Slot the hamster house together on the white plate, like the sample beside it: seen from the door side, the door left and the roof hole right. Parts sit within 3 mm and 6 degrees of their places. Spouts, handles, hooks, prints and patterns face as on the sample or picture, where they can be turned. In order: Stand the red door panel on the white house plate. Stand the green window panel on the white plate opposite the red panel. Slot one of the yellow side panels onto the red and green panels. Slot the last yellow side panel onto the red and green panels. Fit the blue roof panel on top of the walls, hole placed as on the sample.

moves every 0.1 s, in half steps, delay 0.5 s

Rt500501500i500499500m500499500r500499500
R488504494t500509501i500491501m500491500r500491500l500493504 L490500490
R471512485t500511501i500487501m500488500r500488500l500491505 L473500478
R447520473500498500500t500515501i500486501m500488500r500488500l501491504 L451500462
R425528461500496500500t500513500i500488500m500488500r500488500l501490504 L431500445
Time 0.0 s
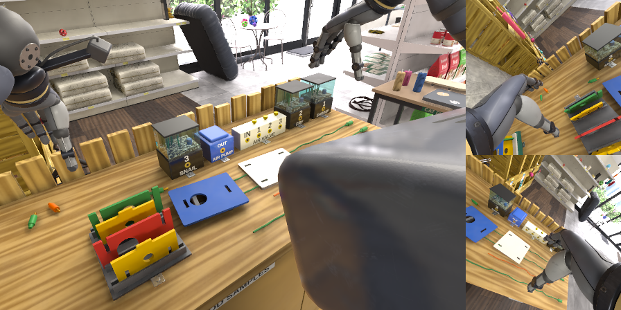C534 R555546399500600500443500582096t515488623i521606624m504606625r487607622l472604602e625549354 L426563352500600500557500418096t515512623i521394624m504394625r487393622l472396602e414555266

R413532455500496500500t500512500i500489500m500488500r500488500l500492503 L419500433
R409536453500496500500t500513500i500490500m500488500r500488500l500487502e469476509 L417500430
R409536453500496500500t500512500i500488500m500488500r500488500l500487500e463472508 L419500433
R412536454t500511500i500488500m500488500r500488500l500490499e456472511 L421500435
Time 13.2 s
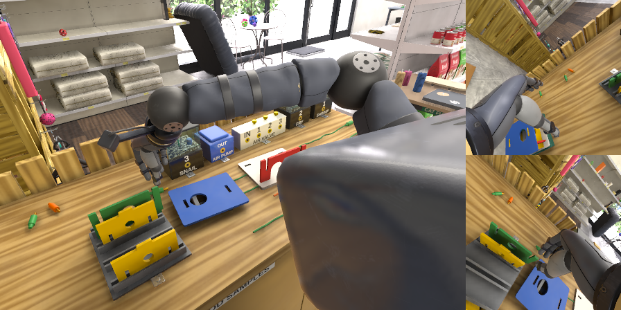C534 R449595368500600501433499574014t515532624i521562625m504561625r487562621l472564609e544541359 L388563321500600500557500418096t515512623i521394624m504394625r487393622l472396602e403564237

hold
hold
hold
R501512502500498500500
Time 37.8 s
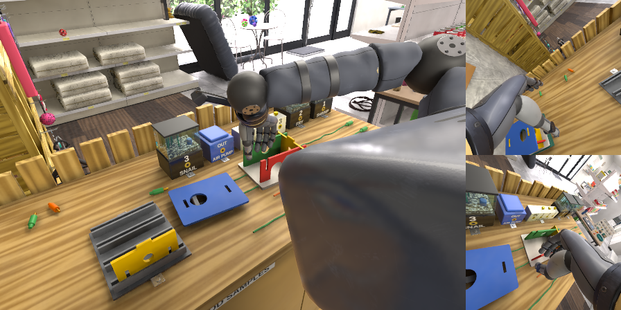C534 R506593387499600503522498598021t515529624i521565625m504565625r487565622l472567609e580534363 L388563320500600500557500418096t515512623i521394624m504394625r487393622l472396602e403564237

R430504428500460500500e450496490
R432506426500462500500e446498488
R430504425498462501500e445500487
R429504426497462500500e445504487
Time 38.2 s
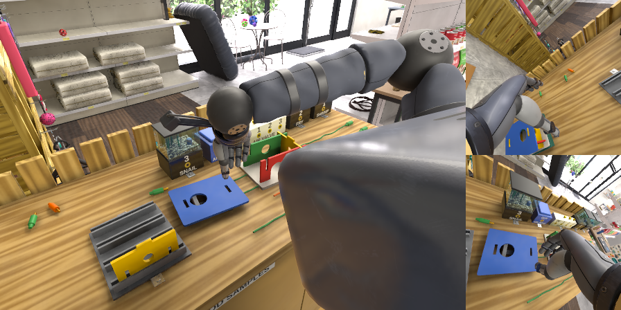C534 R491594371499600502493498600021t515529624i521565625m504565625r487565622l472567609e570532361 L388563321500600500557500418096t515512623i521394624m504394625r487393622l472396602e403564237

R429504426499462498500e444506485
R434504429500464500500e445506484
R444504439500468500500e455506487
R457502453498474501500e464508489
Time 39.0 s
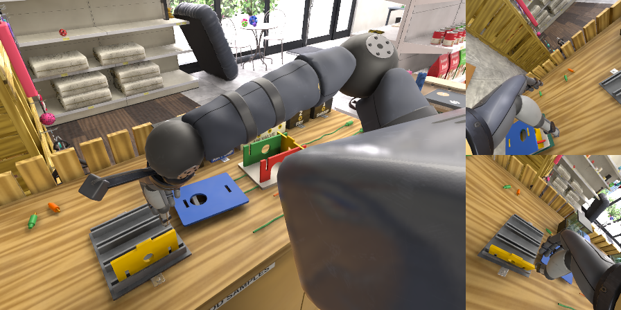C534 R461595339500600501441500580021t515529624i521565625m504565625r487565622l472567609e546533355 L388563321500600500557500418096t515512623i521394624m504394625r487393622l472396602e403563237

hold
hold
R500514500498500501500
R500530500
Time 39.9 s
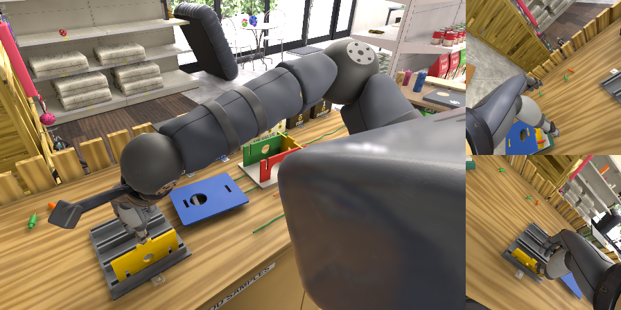C534 R455598333500600500432500573021t515529624i521565625m504565625r487565622l472567609e542535354 L388563320500600500557500418096t515512623i521394624m504394625r487393622l472396602e403563237

hold
hold
Rt500504500i500496500m500497500r501496500l500496500
Rt500505500m500496500r501495500l500495500
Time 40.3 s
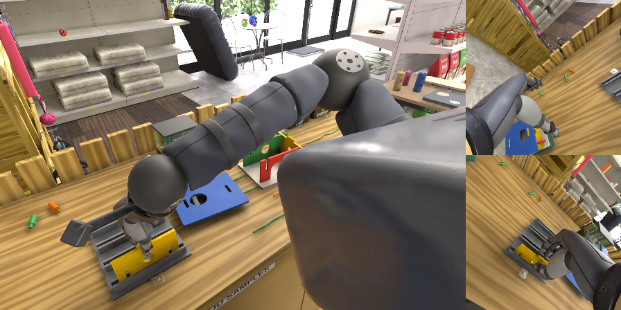C534 R455605333500600500432500573021t515529624i521565625m504565625r487565622l472567609e540538356 L388563321500600500557500418096t515512623i521394624m504394625r487393622l472396602e403563237

Ri500495500r500495500l500495500
Rt500504500i500495500m500496500r500495500l500495500
Rt500504500i500495500m500496500r500495500l500495500
Ri500495500m500496500r500495500l501495500
Rt499504500i500495500m500496500r500495500l501494500
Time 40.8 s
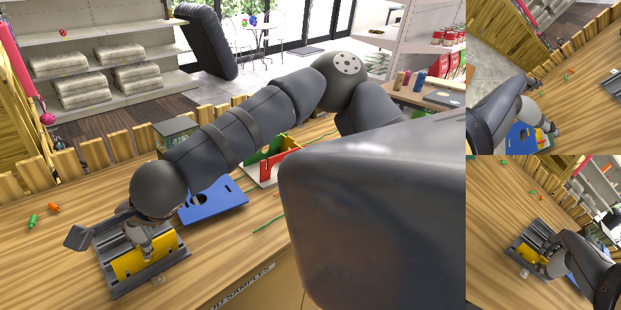C534 R455606333500600500432500573018t515531624i521563625m504564625r487563622l472565609e540538356 L388563321500600500557500418096t515512623i521394624m504394625r487393622l472396602e403563237

Rt499504500i500495500m500496500r500495500l500495500
Rt500499500i500500499m500496501
Ri500500499m500496500
Rt500504499i500496499m501500500r500497500l500497500
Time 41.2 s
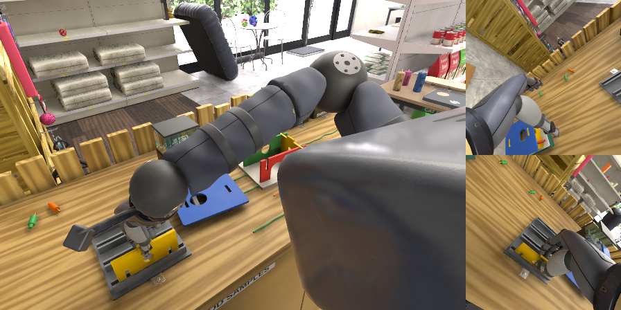C534 R455606333500600500432500573007t516536624i521557625m504559625r488557622l472559609e540538356 L388563321500600500557500418096t515512623i521394624m504394625r487393622l472396602e403563237

Rt500512497i500492499m501500499r500497500
Rt501519494i499489497m501498498
Rt502522492i499487495m500496498r501496498
Rr501495498
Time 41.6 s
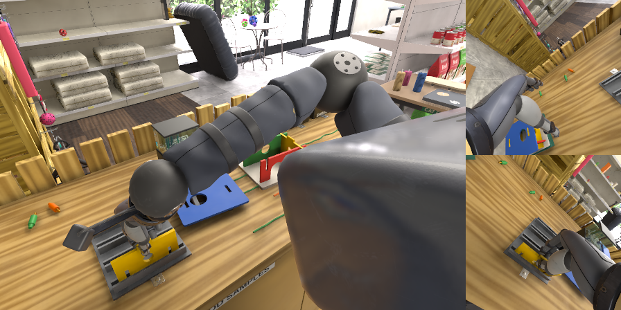C534 R455606333500600500432500573004t515536625i521555626m504554626r488552622l472553609e540538356 L388563320500600500557500418096t515512623i521394624m504394625r487393622l472396602e403563237

Ri499486494l500499500
Rt501522492
Ri499487495
hold
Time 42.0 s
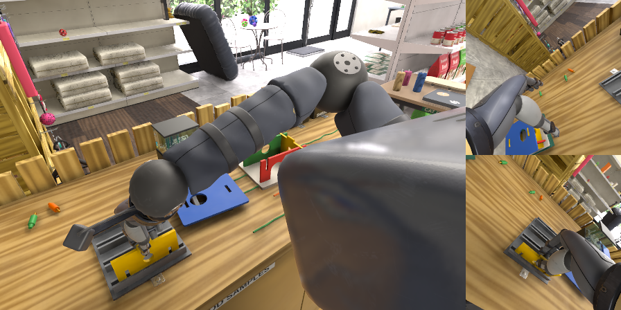C534 R455606333500600500432500573001t515538625i521554626m504553624r488550622l472550609e540538356 L388563320500600500557500418096t515512623i521394624m504394625r487393622l472396602e403563237

R500496500
R500478500e507486492
R501452502500502500500
R509424508500506500500
R518408521500514500500
R532420539500524500500i498486494r501495497
R542446556500534500500e540472497
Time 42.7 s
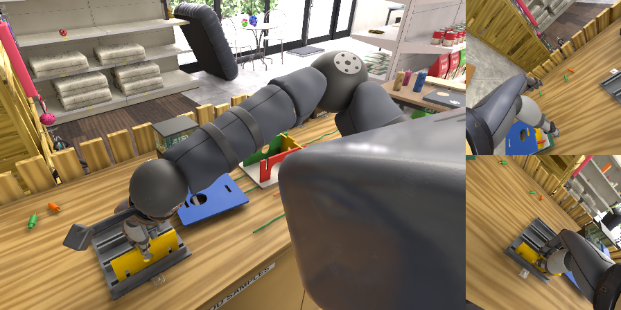C534 R455604333500600500432500573001t516538625i522554626m504553625r487550623l472550609e541537355 L388563321500600500557500418096t515512623i521394624m504394625r487393622l472396602e403564237

R548472564500538500500e538480501
R547486565500538500500e534488505
R548496564500538500500
R548496564502540499500
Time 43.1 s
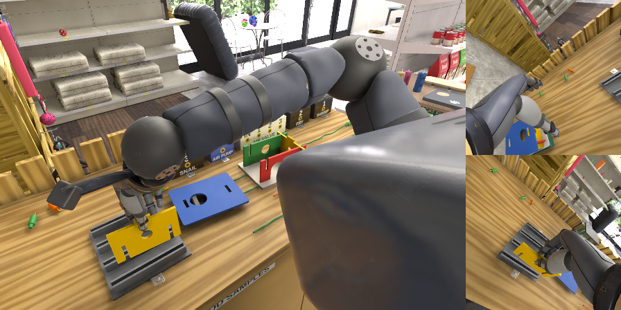C534 R459587337500600500440500580001t516538625i522554626m504553625r487550622l472550609e547531354 L388563320500600500557500418096t515512623i521394624m504394625r487393622l472396602e403564237

R550496563502540499500
R548494564500538500500
R548496564500538500500e525498503
R550496563502540499500i497485494m500498499r501496498e521496502
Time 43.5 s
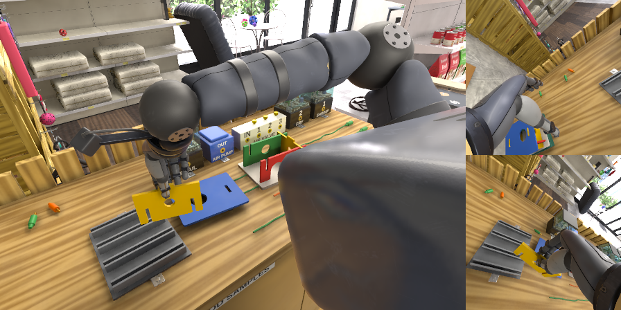C534 R469583351499600499464500593001t516538625i522554626m504553625r488549622l472550609e555528355 L388563321500600500557500418096t515512623i521394624m504394625r487393622l472396602e403563237

R549496561502540499500e521500504
R549496561500538500500e520504507
R550496563499538498500e518504507
R551496564500538500500e515504506
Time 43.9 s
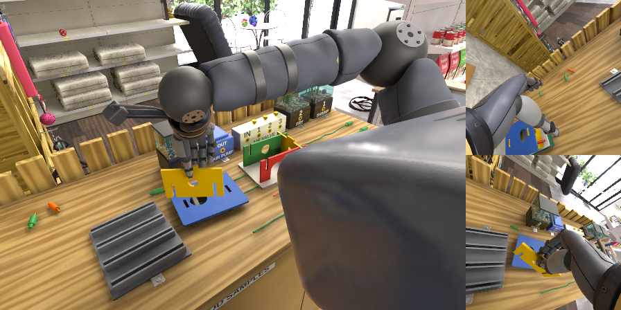C534 R479583365499600500493500600001t516538625i522554626m504553625r488549622l472550609e561528357 L388563321500600500557500418096t515512623i521394624m504394625r487393622l472396602e403564237

R550496563502538499500
R550496563502538499500t500520492i501483493r500498499
R549496561500540500500
R549496561500540500500
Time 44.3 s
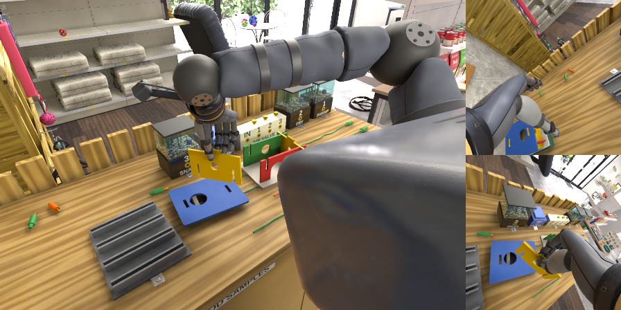C534 R490582379500600500522500598000t515539625i519555626m504553625r488549621l472550609e565529358 L388563320500600500557500418096t515512623i521394624m504394625r487393622l472396602e403564237

R550498563500538500500
R550498563500538500500e502508506
R545502556502536499500r501495497e498506504
R539506548502530499500
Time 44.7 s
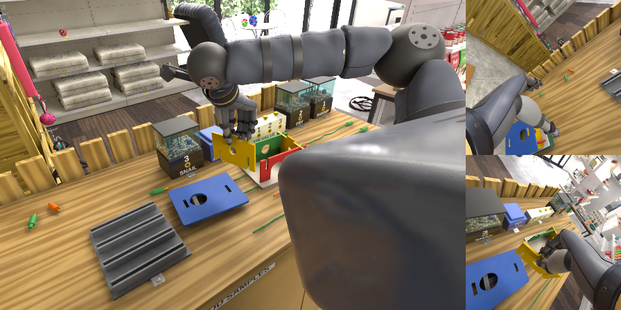C534 R500581392499600500549500587001t516538625i523554626m504553625r487550622l472550609e568531360 L388563320500600500557500418096t515512623i521394624m504394625r487393622l472396602e403564237

R528514534502522499500
R518516521500514500500
R510510510500506500500
hold
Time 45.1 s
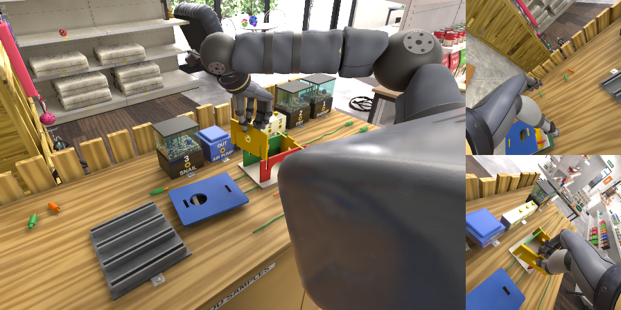C534 R511581405499600500571500570001t516537625i524553626m504553625r487551622l472550609e569533362 L388563321500600500557500418096t515512623i521394624m504394625r487393622l472396602e403564237

hold
R499500498
hold
Ri496484492
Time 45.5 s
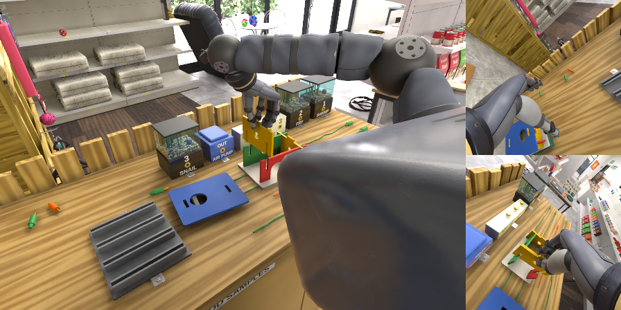C534 R515584411500600500579500561001t516537625i524553626m504553625r487551622l472550609e569535363 L388563321500600500557500418096t515512623i521394624m504394625r487393622l472396602e403564237

hold
hold
R502502499500506500500
R503504498498512501500t501524490i493488494m501500500
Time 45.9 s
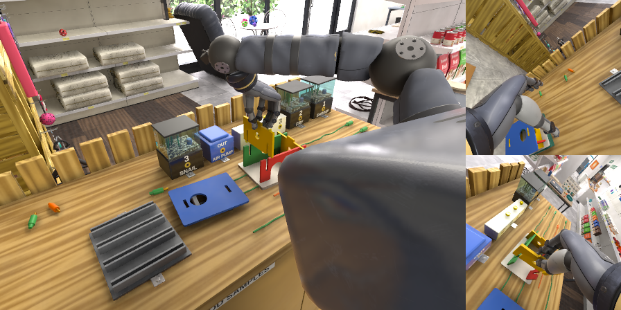C534 R515584411500600500579500561001t516537625i524553626m504553625r487551622l472550609e569535363 L388563320500600500557500418096t515512623i521394624m504394625r487393622l472396602e403564237

R502508499500512503500
R500510500501508502500
R502512499t503522492i500488495m500499500r501497499
R502516499
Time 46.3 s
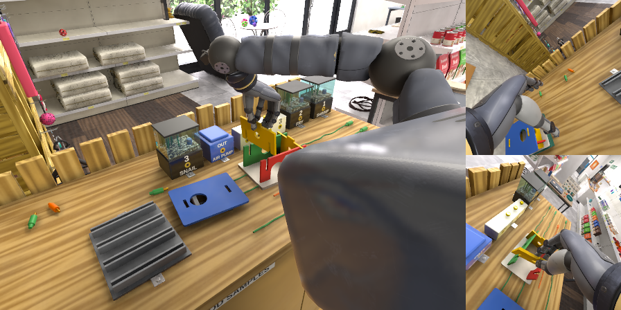C534 R515584411500600500580500560001t515535625i526549624m504552624r487551622l472550609e569535363 L388563321500600500557500418096t515512623i521394624m504394625r487393622l472396602e403564237

R500524500
R500532500
R500534500i500485494m500498499
R501530502e501506504
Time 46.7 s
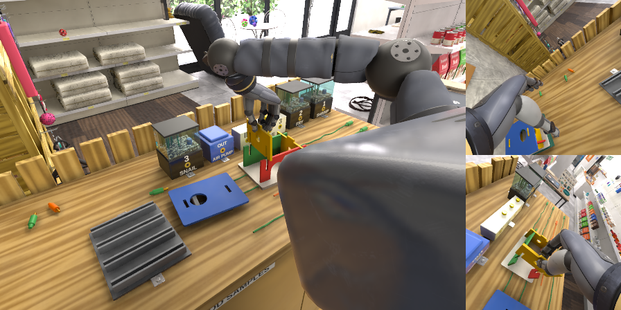C534 R515586411499600500583501555001t514537624i518553625m505553625r488549621l472550609e568537364 L388563321500600500557500418096t515512623i521394624m504394625r487393622l472396602e403564237

R501520502e498502501
R500508500
hold
hold
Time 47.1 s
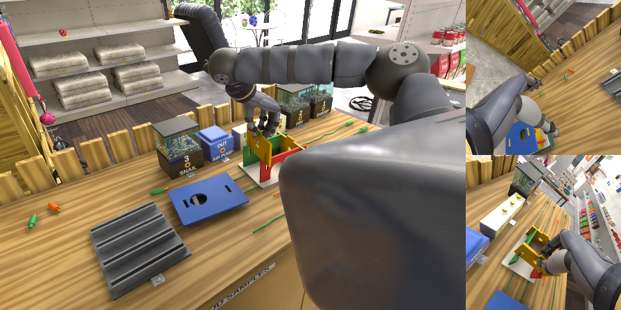C534 R515592410499600501584501555001t515538625i520554626m505553625r488550622l472550609e569539366 L388563320500600500557500418096t515512623i521394624m504394625r487393622l472396602e403564237

hold
R497502500499494498500
R496502501500490497500
R496504501500490497500
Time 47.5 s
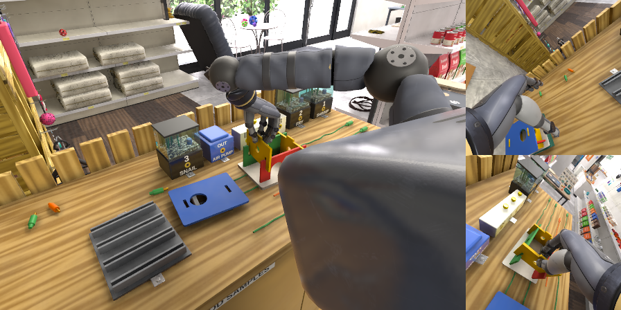C534 R515594411499600500583501555001t515538625i520554626m505553625r488550622l472550609e569539366 L388563320500600500557500418096t515512623i521394624m504394625r487393622l472396602e403564237

R497504500500494497500
R498502501499496498500
hold
hold
hold
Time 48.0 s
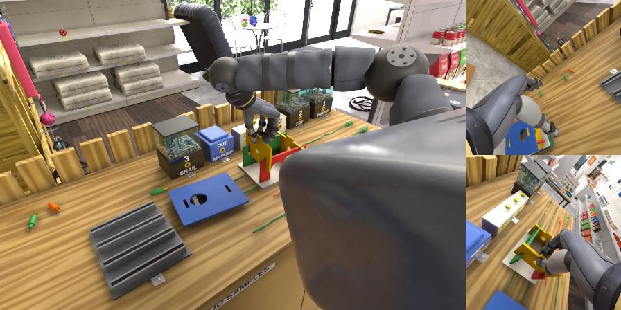C534 R515594411500600501580499559001t515538625i520554626m505553625r488550622l472550609e569539366 L388563320500600500557500418096t515512623i521394624m504394625r487393622l472396602e403564237

Ri499483493
hold
hold
Rt504520492i503485494
R499502498500498500500
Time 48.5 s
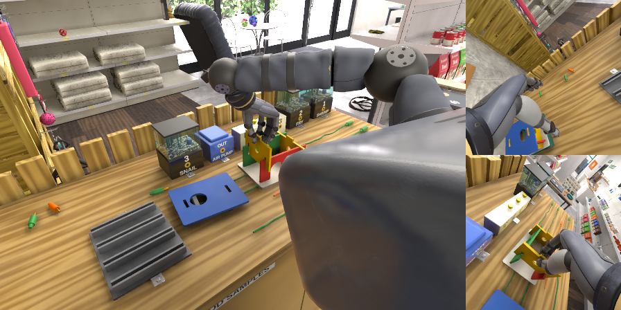C534 R515595411501600500579499561001t515538625i520554626m505553625r488550622l472550609e569539366 L388563320500600500557500418096t515512623i521394624m504394625r487393622l472396602e403564237

R497504500500494497500
R497508502500494497500
R498514501500496497500i500483493r500498499
R498522501
R500534500
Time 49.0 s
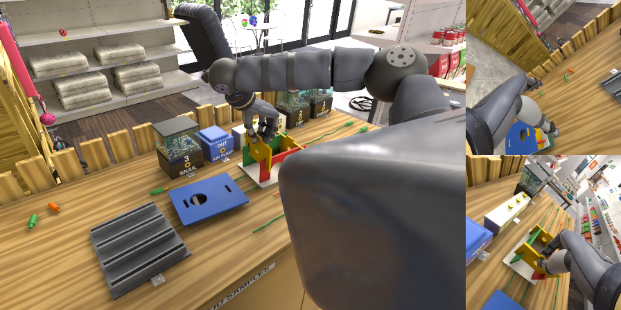C534 R515595411501600500579499561001t514538624i518554626m505553625r488550622l472550609e569539366 L388563320500600500557500418096t515512623i521394624m504394625r487393622l472396602e403564237

R501542502
R500548500
R502554499t502520492i502486495m500496498
R502552499
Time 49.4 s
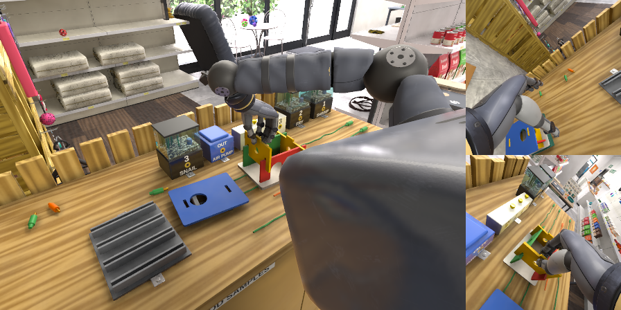C534 R514596411503600501577497564000t515538624i518554626m505553625r488550621l472550609e568540366 L388563320500600500557500418096t515512623i521394624m504394625r487393622l472396602e403564237

R501544502
Re497504502
hold
hold
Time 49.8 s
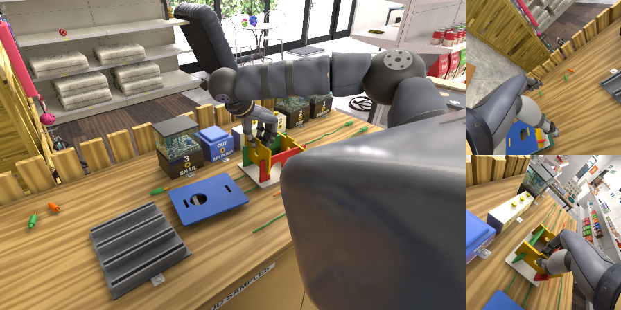C534 R514600411502600502577497564000t517540624i517555626m505554625r488550622l472550609e568542367 L388563320500600500557500418096t515512623i521394624m504394625r487393622l472396602e403564237

hold
hold
R500502503500500500500
hold
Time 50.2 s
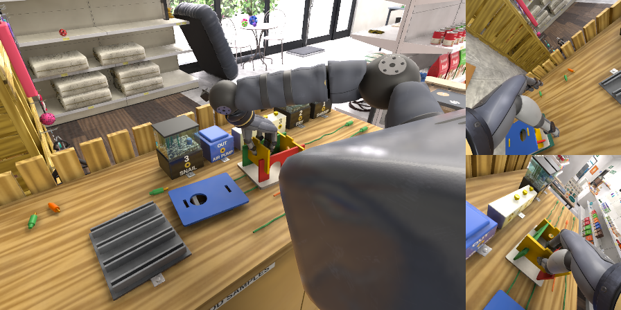C534 R514605411503600501577497564000t517543623i520552626m505552624r488549621l472550609e568543368 L388563321500600500557500418096t515512623i521394624m504394625r487393622l472396602e403563237

hold
hold
R500500500
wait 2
Rt500515493i500489495
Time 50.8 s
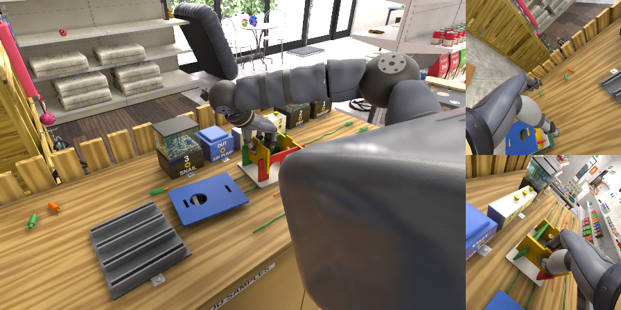C534 R514605411503600501577497564000t517543623i520552626m505552624r488549621l472550609e568543368 L388563320500600500557500418096t515512623i521394624m504394625r487393622l472396602e403563237

Rt500513494i500490496
Rt500505497i501496499m500499500r500499500
Rt500498500i500502501m500501500r500501500
Rt499496500i500504501m500502500r500502500l500502500
Rt499496500i500505500m500503500r500503500l500504500
Rt500496500i500506500m500504500r500504500l499505500
Rt500493501i500510500m500507501r500508500l499511500
Rt499493501i500507500m500506501r500509500l500510500
Ri501503499m500505501r500509500l501508500
Rt499497501l501505500
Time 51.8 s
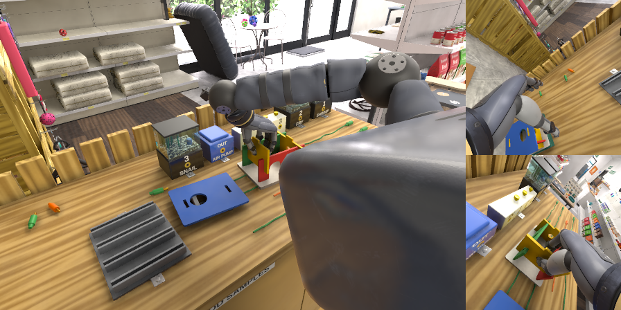C534 R514605411503600501577497564000t517540623i520555627m505554624r488550621l472550609e568542368 L388563320500600500557500418096t515512623i521394624m504394625r487393622l472396602e403563237

hold
R501490502i500499500m499501500
R502472499498500501500
R502452499
